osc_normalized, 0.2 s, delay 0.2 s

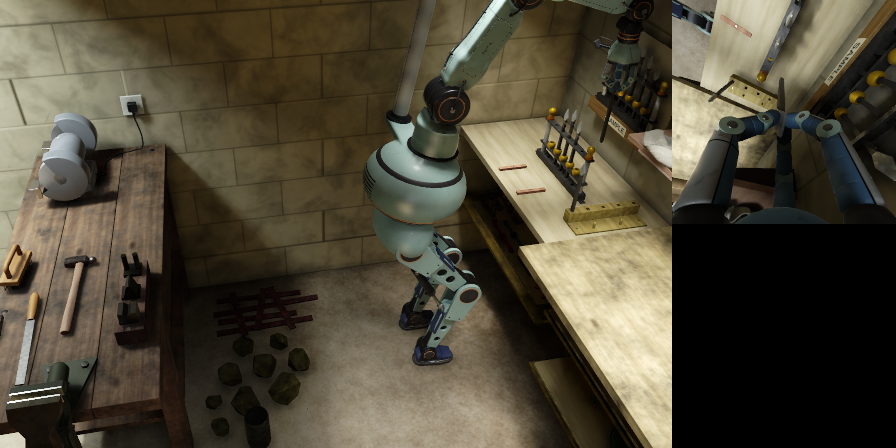R 504 -39 1096, 6 -1 -100, 100 0 6, 3, tips 0 -13 146, 6 4 145, -7 4 145. Base. Camera -709 -1613 1963, 16 77 -62, 98 -20 0

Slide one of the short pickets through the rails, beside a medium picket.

[-0.013, 0.018, -0.033, 0.000, 0.000, 0.000, 0.96, 0.000, 0.000, 0.000, 0.000, 0.000, 0.000, 0.000, 0.000, 0.000, 0.000, 0.000, 0.000]
